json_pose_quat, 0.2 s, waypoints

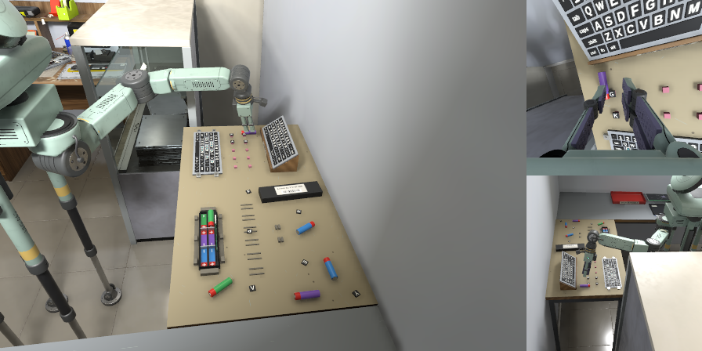R 801 341 875, 19 30 -93, -15 -93 -33, 26. Base. Camera 675 -835 1554, 13 77 -62, 99 -12 6
{"arm": {"position": [0.801, 0.341, 0.875], "rotation": [0.162, -0.979, 0.092, -0.083], "gripper": 0.026}, "base": [0.000, 0.000, 0.000]}

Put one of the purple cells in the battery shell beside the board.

{"arm": {"position": [0.815, 0.370, 0.863], "rotation": [0.176, -0.984, 0.022, -0.033]}}
